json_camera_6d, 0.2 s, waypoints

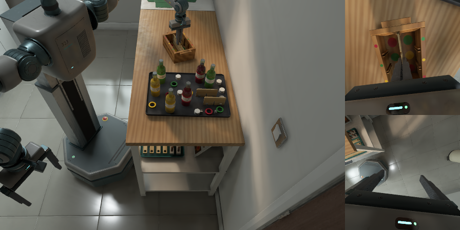R -432 227 795, -4 59 81, -45 71 -54, 128. L 42 -490 1615, -4 59 80, -93 28 -25, 3. Base. Camera 1941, 4 -59 -80
{"right": {"position": [-0.432, 0.227, 0.795], "rotation": [0.894, 0.380, -0.236, -0.446, 0.711, -0.544], "gripper": 0.128}, "left": {"position": [0.042, -0.490, 1.615], "rotation": [0.377, 0.752, -0.540, -0.925, 0.284, -0.251], "gripper": 0.003}, "base": [0.000, 0.000, 0.000]}

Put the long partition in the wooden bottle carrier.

{"right": {"position": [-0.432, 0.227, 0.794], "rotation": [0.894, 0.379, -0.237, -0.446, 0.711, -0.544], "gripper": 0.128}, "left": {"position": [0.042, -0.489, 1.616], "rotation": [0.377, 0.753, -0.540, -0.925, 0.284, -0.252], "gripper": 0.014}, "base": [0.000, 0.000, 0.000]}
